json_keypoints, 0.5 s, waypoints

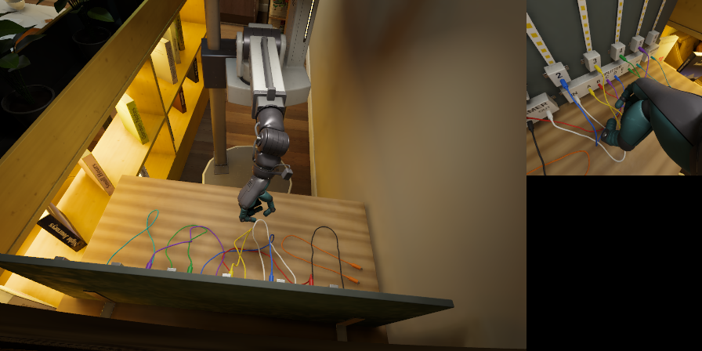R 678 -59 203, 38 34 -86, 35 -92 -20, 8, tips 18 28 104, 18 67 105, 6 36 87, -8 31 78, -18 32 70. Base. Camera 1011 -160 899, -57 15 -81, 12 99 9
{"arm": {"points": [632.1, -99.3, 306.2, 673.2, -46.1, 205.8, 683.0, -71.9, 200.1], "thumb": [18.0, 28.3, 103.9], "index": [17.6, 67.0, 105.0], "middle": [6.3, 35.9, 86.7], "ring": [-8.2, 31.5, 78.1], "little": [-18.0, 32.1, 70.3]}, "base": [0.0, 0.0, 0.000]}

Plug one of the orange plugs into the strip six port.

{"arm": {"points": [690.6, 69.8, 301.2, 718.0, 124.9, 197.2, 736.4, 103.9, 194.7], "thumb": [18.1, 28.2, 103.9], "index": [17.1, 67.4, 105.6], "middle": [6.3, 36.0, 87.0], "ring": [-8.2, 31.4, 77.6], "little": [-17.8, 32.7, 70.3]}, "base": [0.1, 0.0, 0.000]}
